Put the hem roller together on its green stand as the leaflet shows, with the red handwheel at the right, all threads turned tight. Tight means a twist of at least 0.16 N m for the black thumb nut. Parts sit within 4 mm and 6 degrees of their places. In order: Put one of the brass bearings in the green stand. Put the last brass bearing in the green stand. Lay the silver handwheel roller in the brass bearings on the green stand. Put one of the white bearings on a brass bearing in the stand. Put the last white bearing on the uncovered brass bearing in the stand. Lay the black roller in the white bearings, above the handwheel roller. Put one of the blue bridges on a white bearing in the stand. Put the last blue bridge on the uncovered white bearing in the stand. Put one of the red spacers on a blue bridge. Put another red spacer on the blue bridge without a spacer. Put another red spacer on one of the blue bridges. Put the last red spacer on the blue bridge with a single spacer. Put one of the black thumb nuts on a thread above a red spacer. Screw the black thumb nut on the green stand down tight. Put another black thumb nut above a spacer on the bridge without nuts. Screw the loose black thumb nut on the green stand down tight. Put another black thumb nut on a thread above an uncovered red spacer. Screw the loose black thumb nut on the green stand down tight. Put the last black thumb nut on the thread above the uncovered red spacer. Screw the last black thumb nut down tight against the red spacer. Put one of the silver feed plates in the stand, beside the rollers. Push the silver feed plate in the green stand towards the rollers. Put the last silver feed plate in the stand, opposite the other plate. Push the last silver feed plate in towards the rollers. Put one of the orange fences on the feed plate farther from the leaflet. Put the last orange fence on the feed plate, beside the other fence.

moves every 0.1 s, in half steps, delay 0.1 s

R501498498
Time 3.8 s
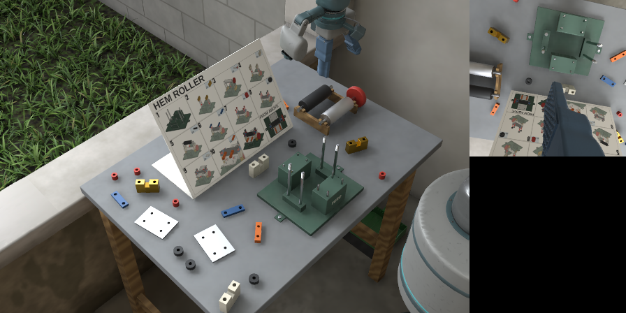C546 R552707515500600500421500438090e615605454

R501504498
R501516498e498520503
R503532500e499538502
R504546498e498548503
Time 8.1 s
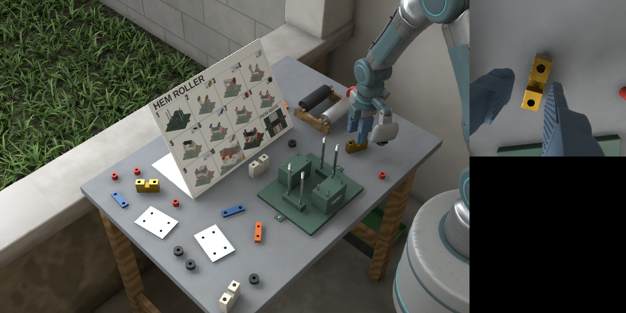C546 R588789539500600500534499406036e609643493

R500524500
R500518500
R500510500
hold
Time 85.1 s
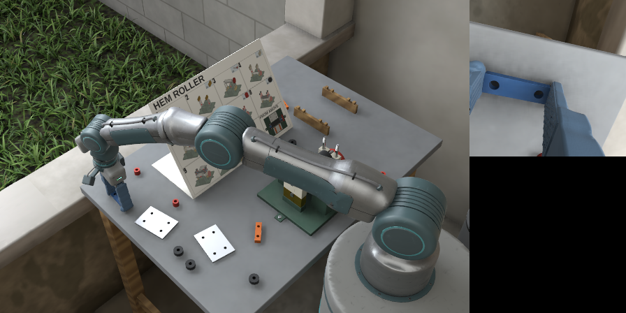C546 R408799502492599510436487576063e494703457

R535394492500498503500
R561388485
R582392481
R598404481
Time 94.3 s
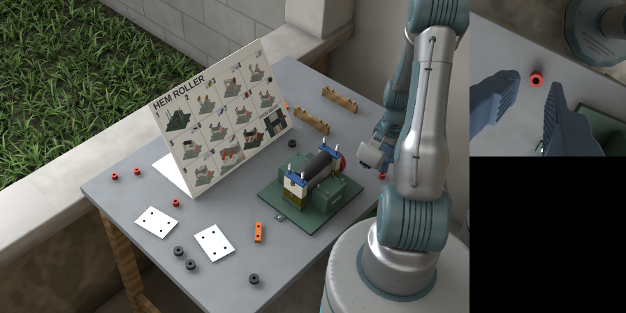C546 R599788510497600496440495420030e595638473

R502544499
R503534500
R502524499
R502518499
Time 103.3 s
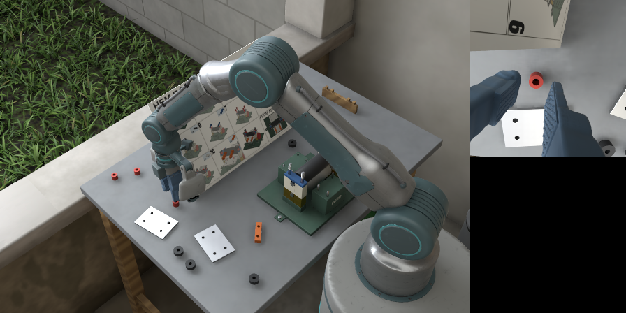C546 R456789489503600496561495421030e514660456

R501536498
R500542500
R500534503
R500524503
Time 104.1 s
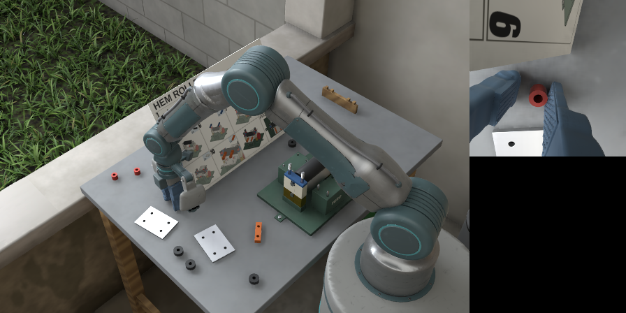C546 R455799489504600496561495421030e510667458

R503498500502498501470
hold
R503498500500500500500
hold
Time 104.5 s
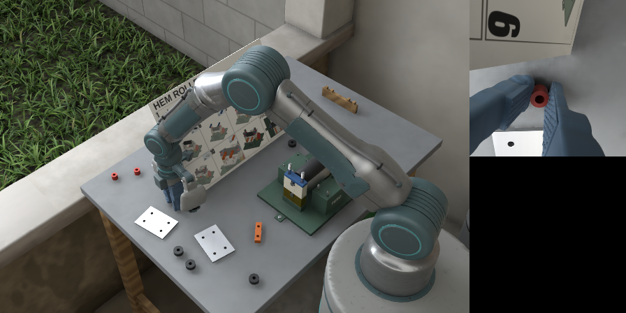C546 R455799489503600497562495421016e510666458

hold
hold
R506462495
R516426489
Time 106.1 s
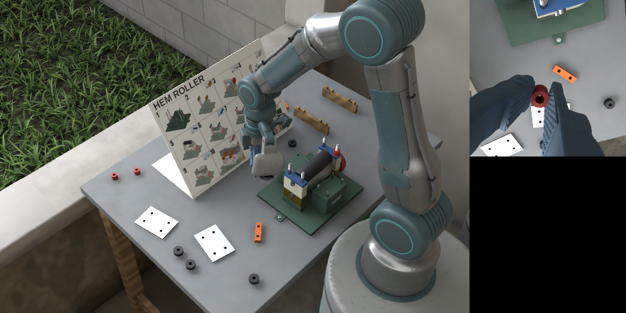C546 R515756480500600493517493402016e560625438

R589490542501528496500
R562504534500522496500
R532506521
R512502508
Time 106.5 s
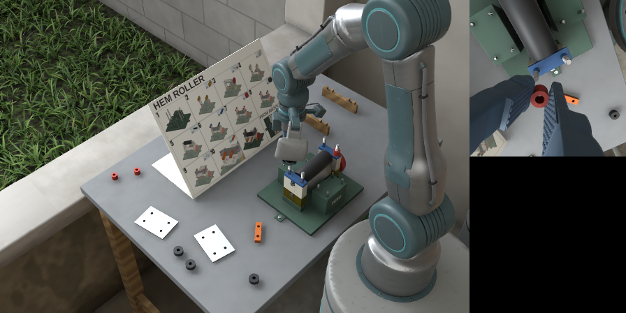C546 R531755488499600492498492400016e569623438

hold
hold
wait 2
R500498498
R498498498
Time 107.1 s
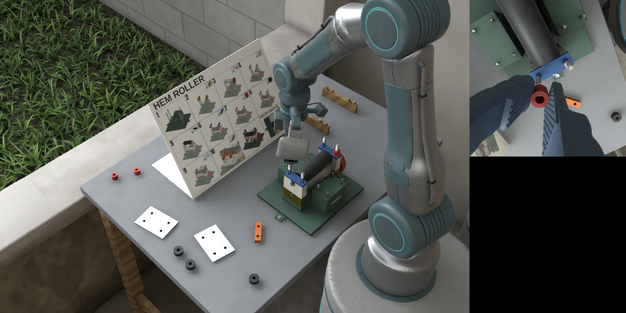C546 R532755489500600492498492400016e569623438

hold
hold
hold
R502510500
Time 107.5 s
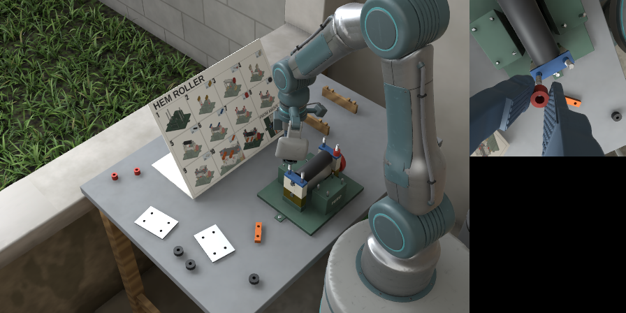C546 R532755489500600492498492400016e569623439

R504520500
R502522500
R502514498
R502510498
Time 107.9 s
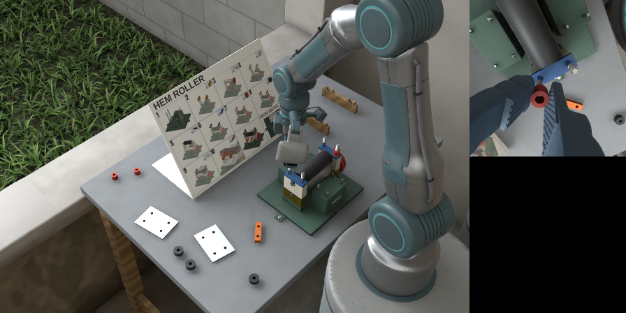C546 R532759489500600492498492400016e567624441

R502510498
R500510498
R500510498
hold
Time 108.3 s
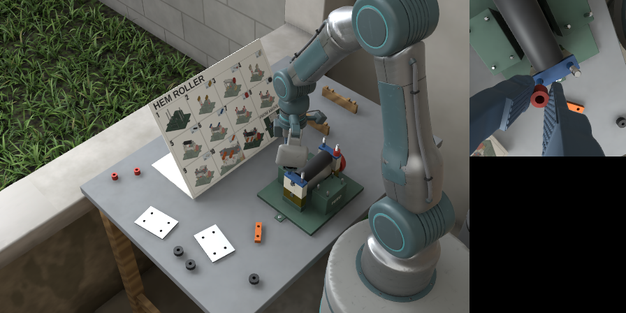C546 R532761489500600492498492400016e566625443

hold
hold
hold
R502502498
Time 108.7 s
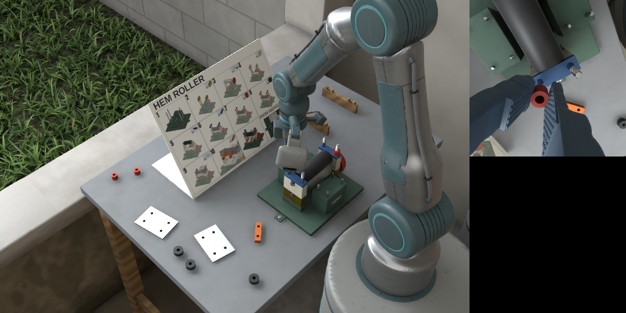C546 R532762489500600492498492400016e566625443

R502508500
R502518500
R500524498
R500524498
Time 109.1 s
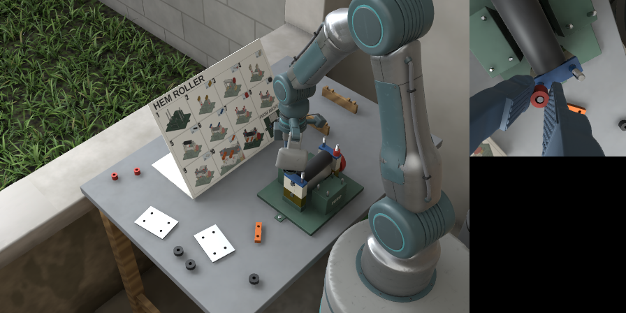C546 R532765489500600492498492400016e565626445

R502516498
R502510498
R502504498500500500510
R500500498500500500508
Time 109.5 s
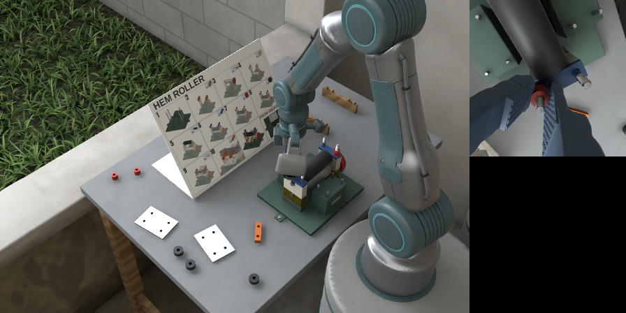C546 R532768489500600492498492400016e563627448

R500498496
hold
hold
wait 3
R502466500
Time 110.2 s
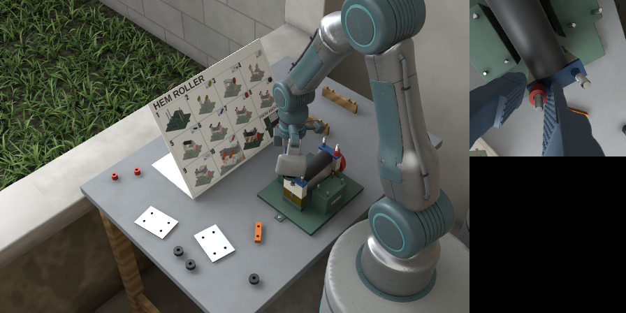C546 R532769489500600492498492400024e562627448

R498436498500502500500
R484430487500512502500
R461448473500526506506
R423472463503542508500
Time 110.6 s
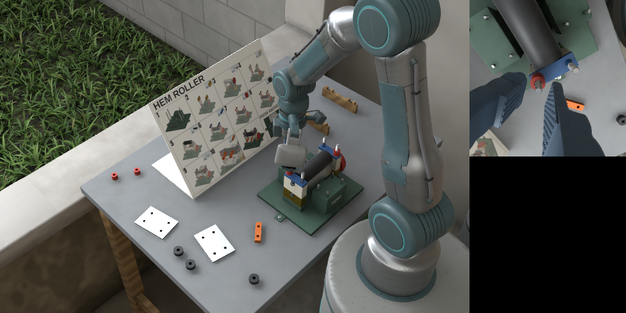C546 R531759488499600492495492400024e567624441

R390492455503554512500
R372506455504560511500
R366514463506562513500
R364520475508562514500
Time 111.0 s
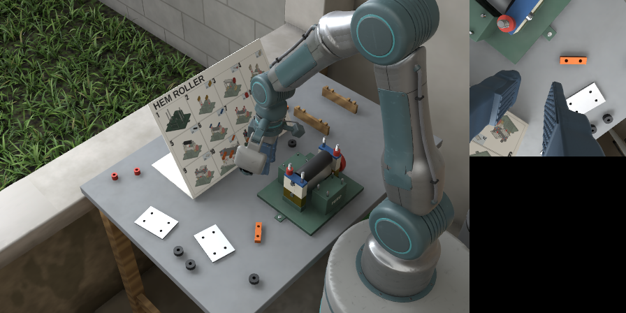C546 R510756480491600497461494408030e563624436

R365524487508562514500
R366528501510562513500
R367530513511562512500
R370532526514562509500
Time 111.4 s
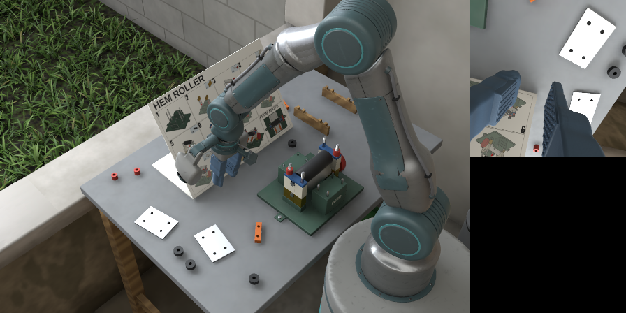C546 R482761477485599509425495434030e547629437

R375534539514562507500
R380536553514558507500
R386538563512550507500
R391538574509532505500
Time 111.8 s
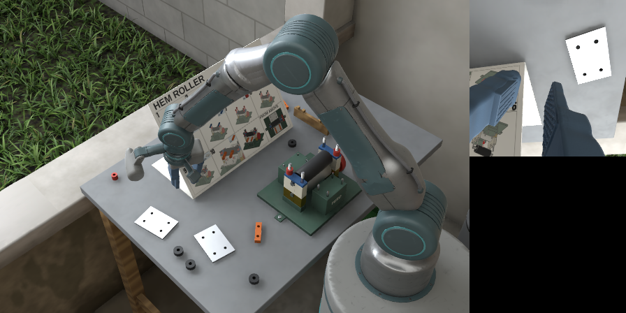C546 R456769485489597524404496472030e526641441

R398538583
R407538593502502502500
R414540596
R426540598
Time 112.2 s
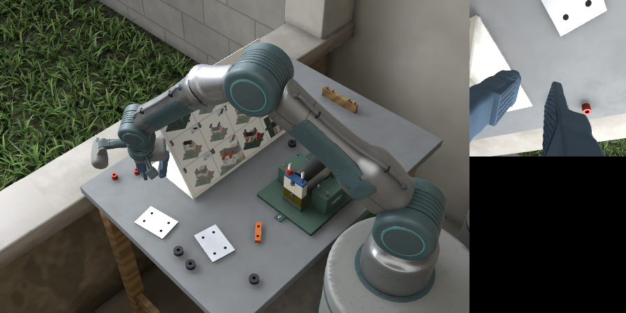C546 R434777501492596528401496486030e510661449

R439538593
R459534576
R476528554
R491516527
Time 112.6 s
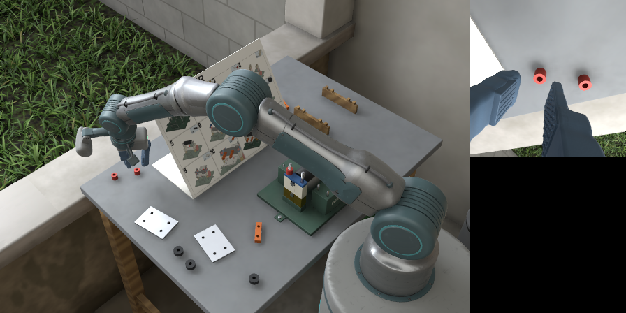C546 R420785519492596528401496486030e502683459

R499504510
hold
hold
hold
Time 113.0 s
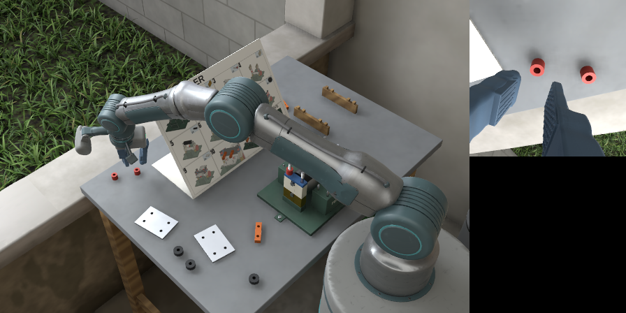C546 R418787522491596528401495486030e501688461

hold
hold
R504496500
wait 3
R506518497
R509538495
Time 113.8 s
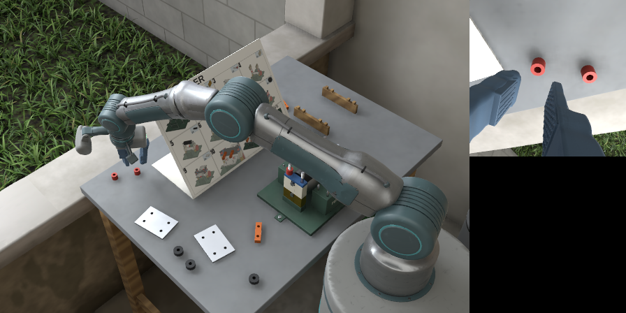C546 R419787523491595528401495486030e501688461

R509544495
R506532497
R508522499
R508516499
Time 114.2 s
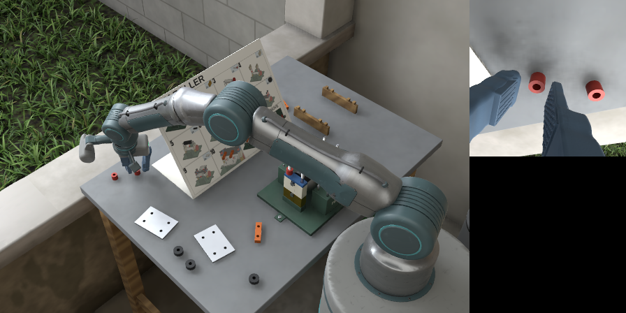C546 R419795522491595528401495486030e500691462

R506508501
R504504500
hold
hold
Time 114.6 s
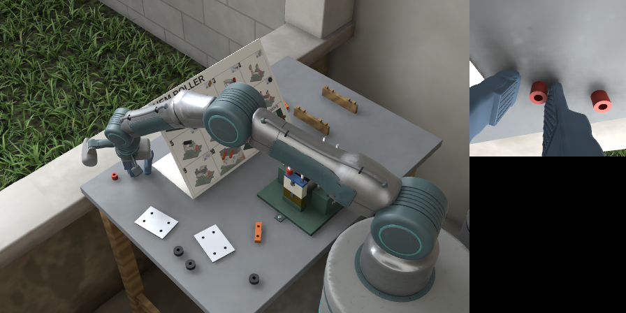C546 R420798522491595528401495486030e500692462

R502496500500500500470
hold
hold
hold
hold
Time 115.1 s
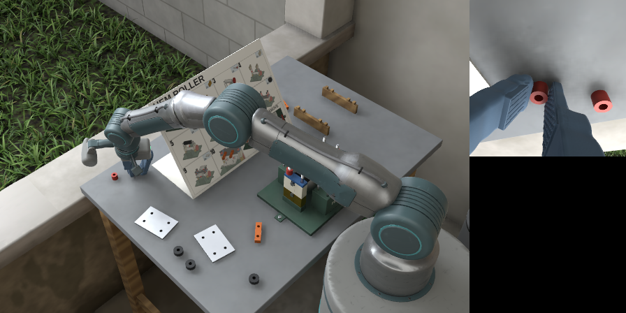C546 R420798522491595528401495486017e500692462

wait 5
R504496498
hold
hold
hold
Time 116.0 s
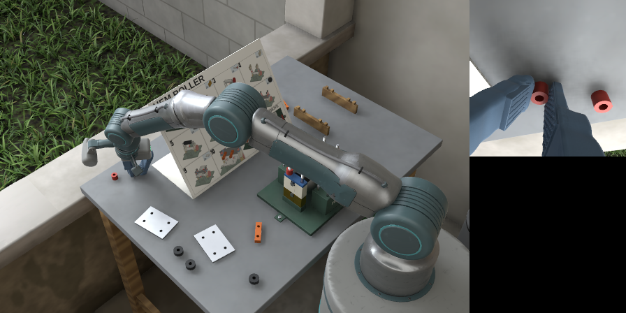C546 R420798522491595528401495486016e500692462

R508472487
R517446472
R537430442
R558436418
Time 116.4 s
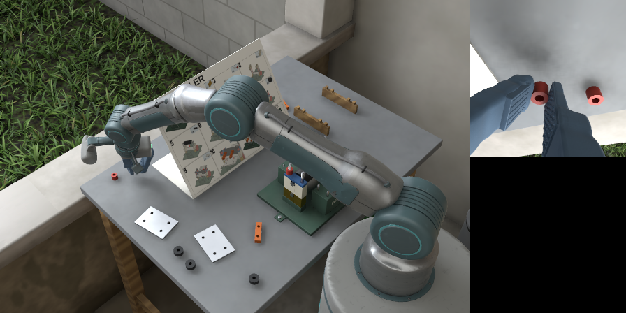C546 R422791518491595529401495486016e501686460

R573442408500496500500
R583446413498486498500
R594446425498460498500
R601448439498436498500
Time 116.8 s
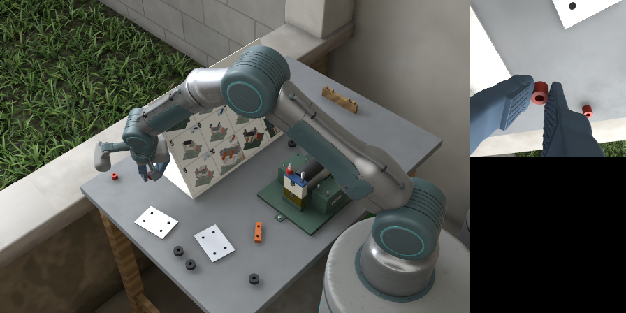C546 R437780500488595529403494478016e510662451

R604452465498430499500
R598458486496434498500
R591464505497440498500
R584468516498442499500
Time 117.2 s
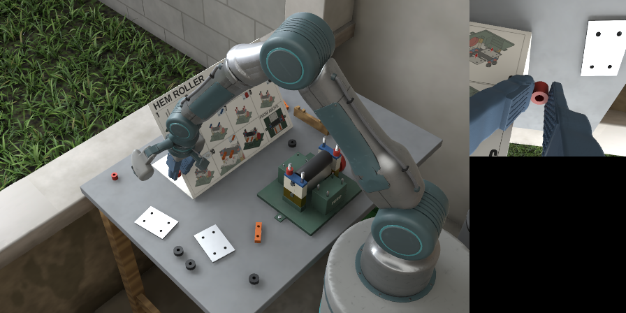C546 R458771494476595519424494435016e528643447

R580472531499444499500
R574476543499444499500
R572478551499444498500
R573480564499438498500
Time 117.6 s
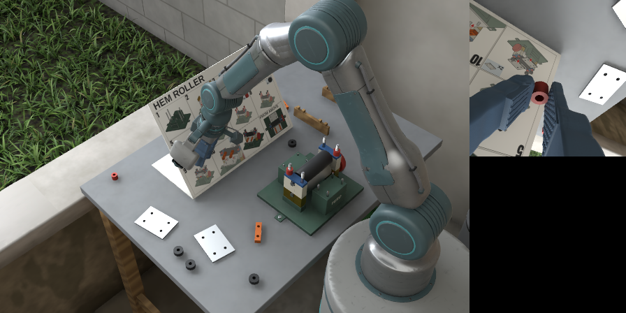C546 R473765501470595508456494410016e541636451

R575484575499432498500
R563496574500438500500
R544506556500454500500
R523508530500474498500
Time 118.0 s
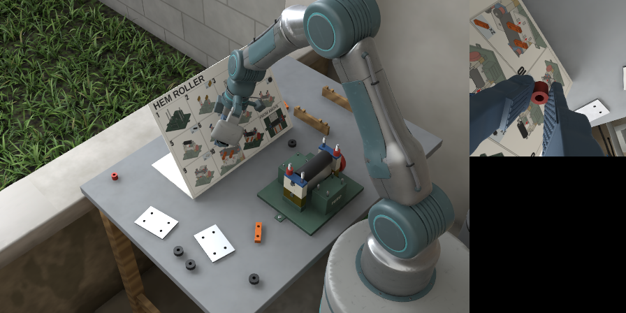C546 R487764516470595494499493400016e549638461

R508502510502490498500
hold
hold
hold
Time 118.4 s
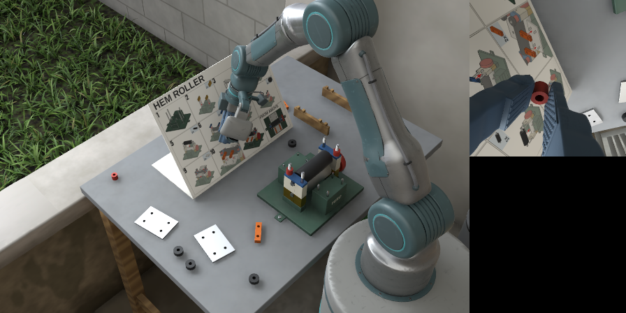C546 R489764518471595492506493400016e549640465

hold
R500500498
R498500498
hold
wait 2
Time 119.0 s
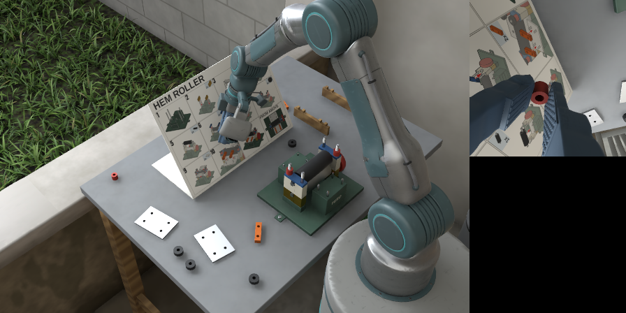C546 R488765518471595492506493400016e548640465

R502496498
R502488498e498494504
R502474498e498480504
R502458498e498466504
R502448498e498458502
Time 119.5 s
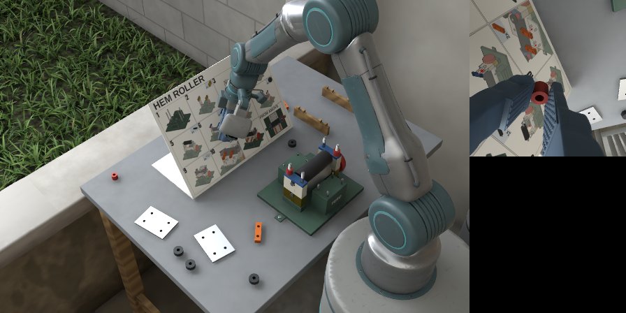C546 R488761518471595492506493400016e549638465

R500442498e500456500
R500448500e498460502
R500456498e498462504
R502458498e496462506
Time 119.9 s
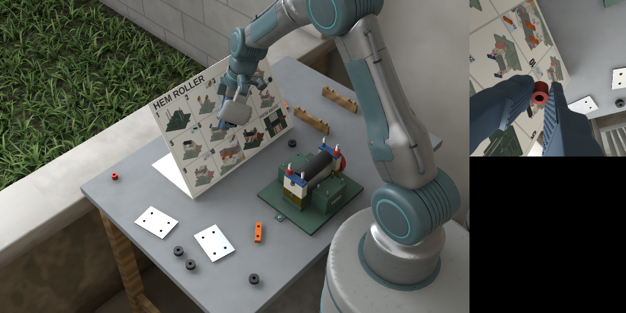C546 R488751518471595492506494400016e549629464

R502456498e498460506
R502452498e498460504
R500454498e498462504
R500458498e496464506
